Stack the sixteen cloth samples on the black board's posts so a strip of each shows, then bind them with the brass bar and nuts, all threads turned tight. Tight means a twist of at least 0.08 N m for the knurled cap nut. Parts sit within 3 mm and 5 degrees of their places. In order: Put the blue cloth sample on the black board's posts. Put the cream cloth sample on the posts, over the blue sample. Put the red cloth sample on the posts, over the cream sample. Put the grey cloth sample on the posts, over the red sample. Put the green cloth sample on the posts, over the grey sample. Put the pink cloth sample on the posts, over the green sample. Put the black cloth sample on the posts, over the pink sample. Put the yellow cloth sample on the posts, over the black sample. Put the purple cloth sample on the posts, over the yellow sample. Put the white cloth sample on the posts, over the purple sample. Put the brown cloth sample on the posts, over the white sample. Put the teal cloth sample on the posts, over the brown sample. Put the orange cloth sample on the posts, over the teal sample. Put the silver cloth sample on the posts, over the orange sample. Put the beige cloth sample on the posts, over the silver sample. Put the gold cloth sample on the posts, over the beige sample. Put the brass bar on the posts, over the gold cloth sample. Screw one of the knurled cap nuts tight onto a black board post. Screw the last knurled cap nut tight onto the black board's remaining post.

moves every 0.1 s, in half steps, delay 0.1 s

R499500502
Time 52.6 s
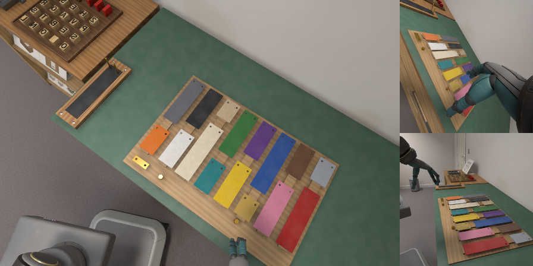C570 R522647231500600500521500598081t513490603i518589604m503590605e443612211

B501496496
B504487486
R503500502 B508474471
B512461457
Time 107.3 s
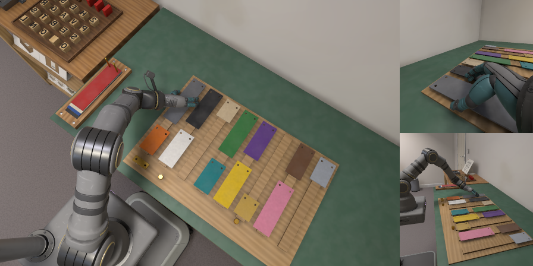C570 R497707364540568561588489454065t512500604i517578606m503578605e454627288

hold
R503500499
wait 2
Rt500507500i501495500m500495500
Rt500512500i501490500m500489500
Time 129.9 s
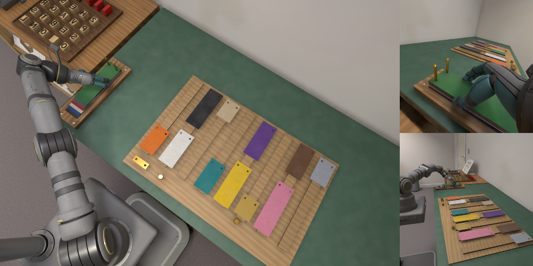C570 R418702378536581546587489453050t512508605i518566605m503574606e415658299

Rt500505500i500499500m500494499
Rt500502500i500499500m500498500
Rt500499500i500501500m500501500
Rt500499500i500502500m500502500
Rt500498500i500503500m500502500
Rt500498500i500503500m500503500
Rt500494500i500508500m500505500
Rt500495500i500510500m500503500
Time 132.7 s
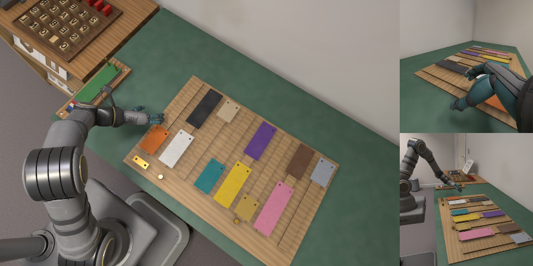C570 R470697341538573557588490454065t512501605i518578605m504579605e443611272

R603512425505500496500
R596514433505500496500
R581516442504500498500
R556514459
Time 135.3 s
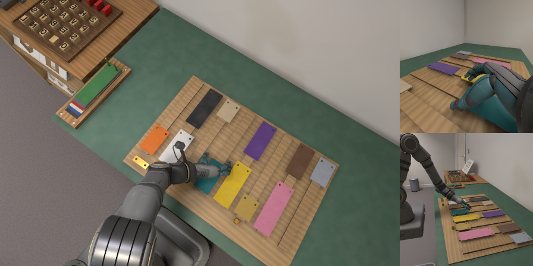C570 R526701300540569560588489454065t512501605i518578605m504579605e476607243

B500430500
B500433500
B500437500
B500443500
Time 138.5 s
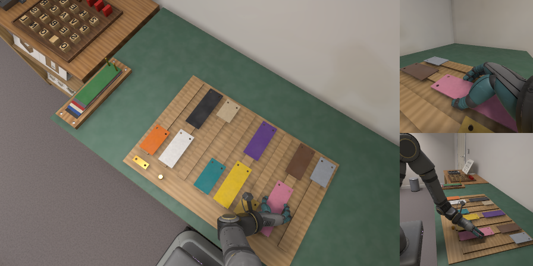C570 R570708268540569561588490454051t513505604i518564605m504571606e523610215

Rt500507500i500499500m500498500
Rt500510500i500497500m500496500
R501496498
R501478498i500497500m500494499
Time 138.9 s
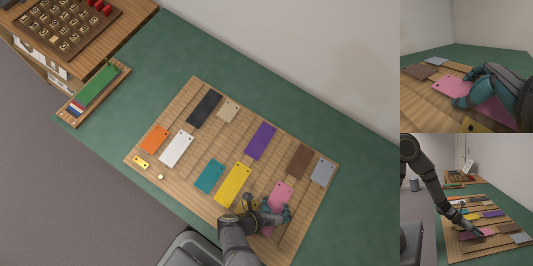C570 R570708268540569561588490454050t513507604i518564605m504573606e523610215

R501454498m500493499
R502420501
R502394501497502501500t500508500i500499500
R495376504
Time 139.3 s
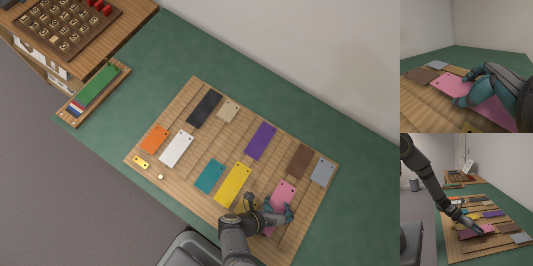C570 R570701268540569561588490454048t513507605i518561605m503573606e520607209

R486372510
R467382527497500501500
R446396542496500502500
R423424560496500502500
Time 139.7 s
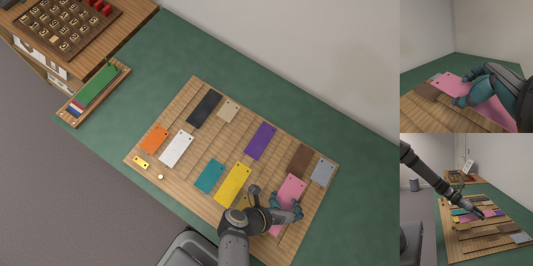C570 R568679269540570560588489453047t513508605i518560605m503573606e513602192

R407448570496500502500
R400470577
R397480579497500501500
R395486578497500501500t499507499
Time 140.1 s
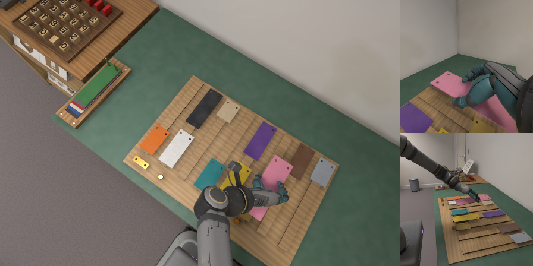C570 R550668282539572558588489454047t513508605i518560605m503573606e512603198

R395488578
R395488578499500502500
R395486578498500503500
R395488578
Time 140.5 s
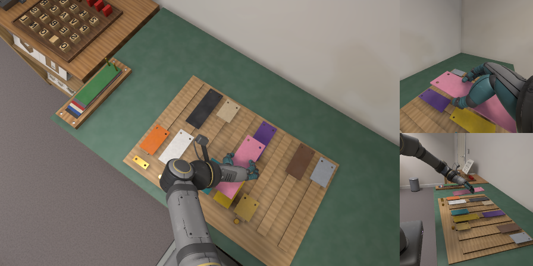C570 R531665296539573556588489453047t513507604i518560605m503573606e512608213

R397492579497500501500
R398506578497500501500
R402528574
R421562559499500502500
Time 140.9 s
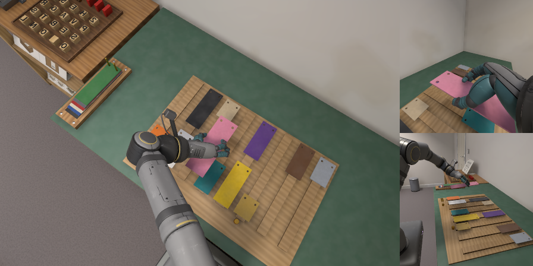C570 R513665310539575554587489453047t513507604i518560605m503573606e505619230

R445590543499500502500
R472600523
R489592510
R499560502
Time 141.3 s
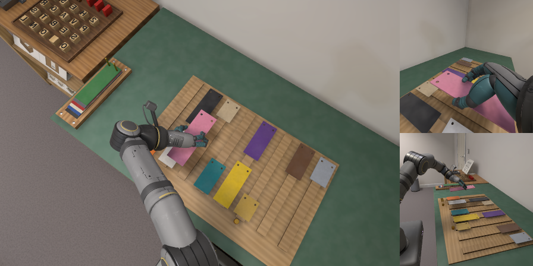C570 R503678317539575553587489452047t513507604i518560605m503573606e501629237

hold
R503506499
hold
hold
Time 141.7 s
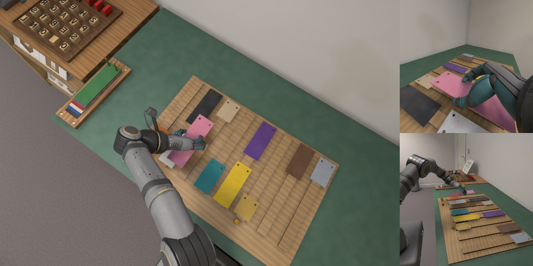C570 R503686318538575554587489453047t513507604i518560605m503573606e500631239

hold
hold
hold
R504498498
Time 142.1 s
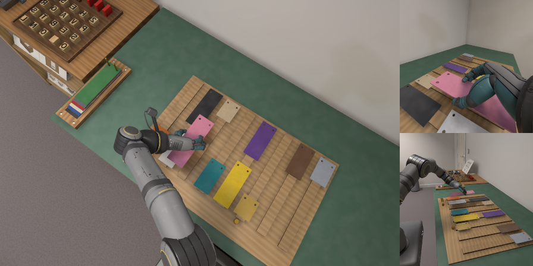C570 R503686318538575554587489453047t513507604i518560605m503573606e500631239

hold
hold
Rt498507500m501493499
hold
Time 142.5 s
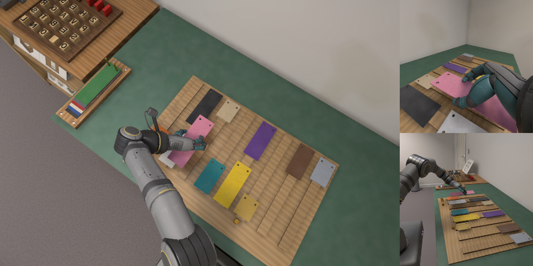C570 R503686317538575554587489453047t513507604i518560605m503573606e500631239

hold
B500502500
B500509500
B500520501
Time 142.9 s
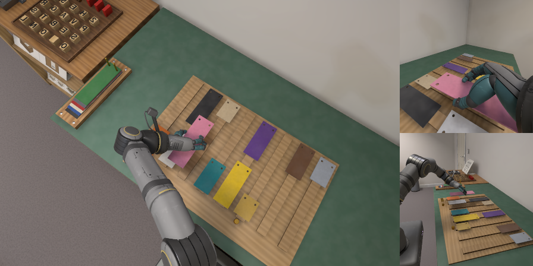C570 R503686317538575554587489453047t511507604i518560605m504573606e500631239

B500532501
Rt501508500 B500542501
B500550501
B500557501
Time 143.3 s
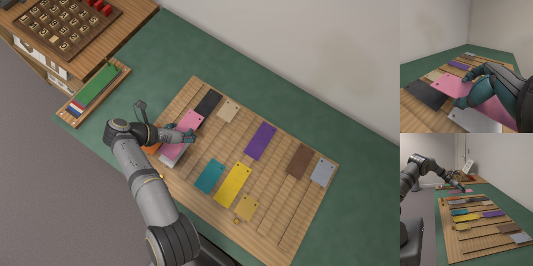C570 R493686324538575554588489453047t511507604i518560605m504573606e491631246

B500563501
B500568502
B500570502
B499571502
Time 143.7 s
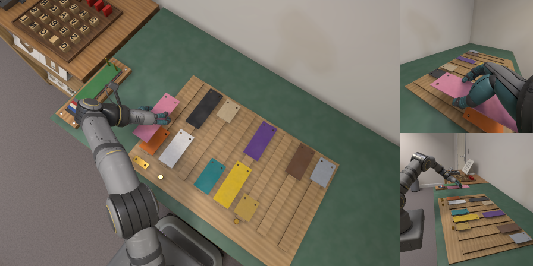C570 R469686342538575554588489453047t512507604i518560605m504573606e464631266

B499569501
B500566501
B500562501
B500555502
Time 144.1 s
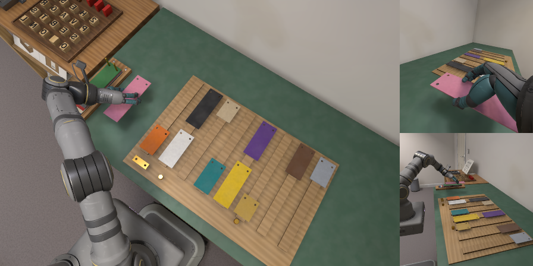C570 R448686356538575554588489454047t512507604i518560605m504573606e446631278

B500547501
B500538501
B500528501
B500517501
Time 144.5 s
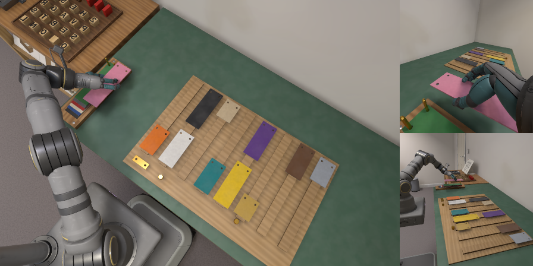C570 R431686368538575554588489454047t512507604i518560605m504573606e430631290

hold
hold
hold
Rt501507500m500493499
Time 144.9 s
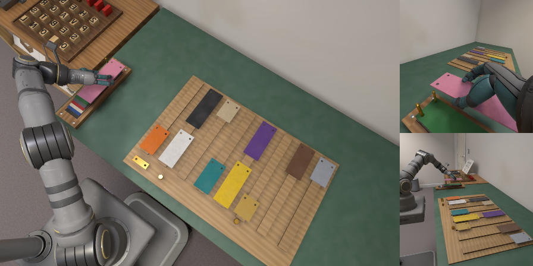C570 R428686370538575554588489454047t512507604i518560605m504573606e426631292

hold
hold
R487500513
R473502528500502500500
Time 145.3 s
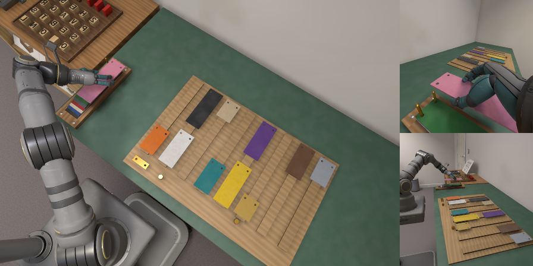C570 R427686371538575554588489454047t513507605i518560605m504573606e426632292

R461504540500504500500
R461506540
R469508530503504499500
R478510520
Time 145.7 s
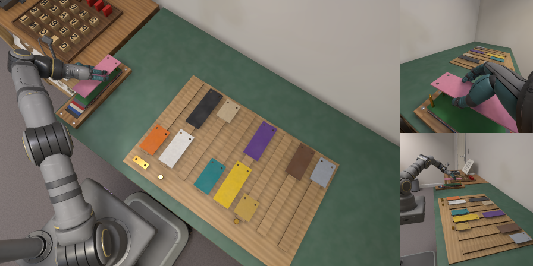C570 R421687377539575553587489452047t513507605i518560605m504573606e418644297

R489512510
R496512502
R502508501
hold
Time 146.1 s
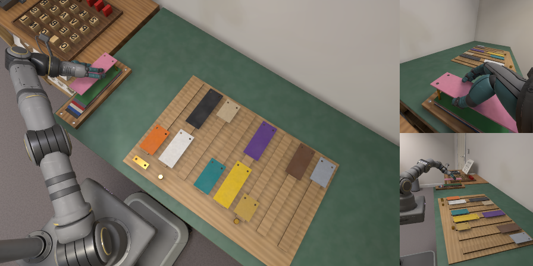C570 R419688379539575554587489451047t513507605i518560605m504573606e416648298

hold
hold
R501504498
R501508498499500502500
R501510498
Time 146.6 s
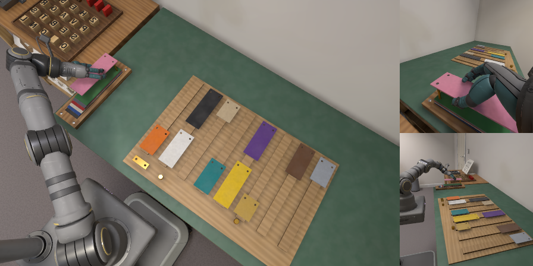C570 R419690379539575554587489452047t513507605i518560605m504573606e416649298

R503510499
hold
R503504499
R502502501
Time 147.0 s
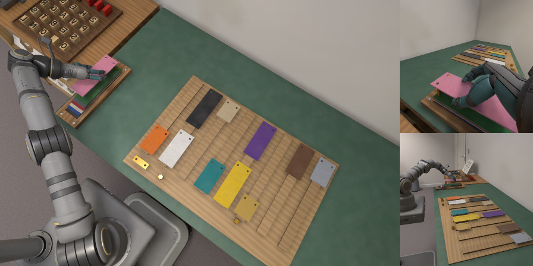C570 R419691379539575553587489452047t513507605i518560605m504573606e416649298

R500502500
hold
R500500496
R503500495
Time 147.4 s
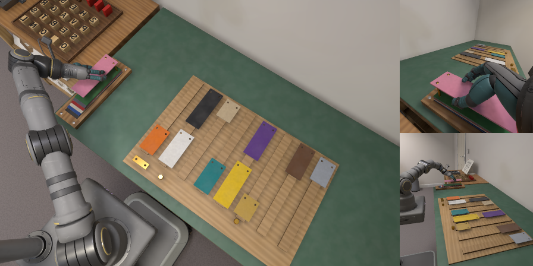C570 R418692379539575553587489452047t513507605i518560605m504573606e416650298

R505500496
R504502500
R502502501
R502502501
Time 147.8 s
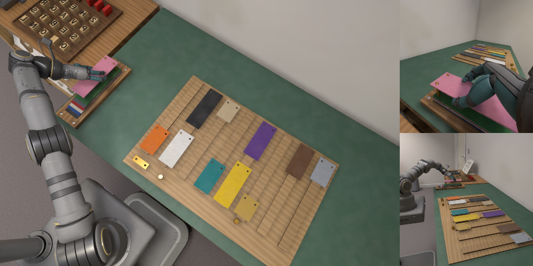C570 R419692379539575553587489452047t513507605i518560605m504573606e416649298

Rt499508500
hold
hold
R503510499
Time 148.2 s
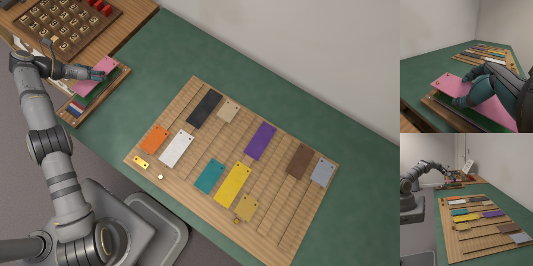C570 R419692379539575553587489452047t512507605i518560605m504573606e416649298

R503522499
R503534499
R501538498
R501536498
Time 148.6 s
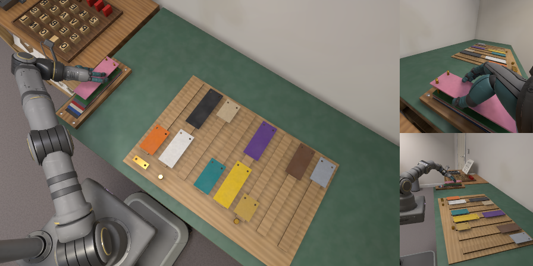C570 R419696379539575553587489452047t512507605i518560605m504573606e416651298

R501530498
hold
R503506499
hold
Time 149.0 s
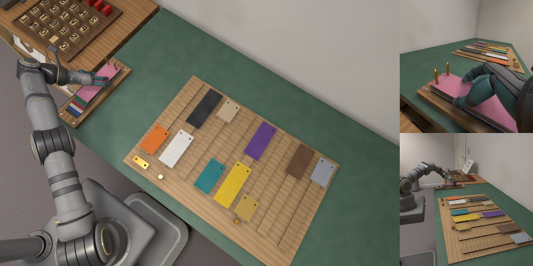C570 R419701379539575553587489452047t512507605i518560605m504573606e416653299

hold
hold
Rt500504500m500496500
Rt501500500m500499500
Rt500499500i500501500m500501500
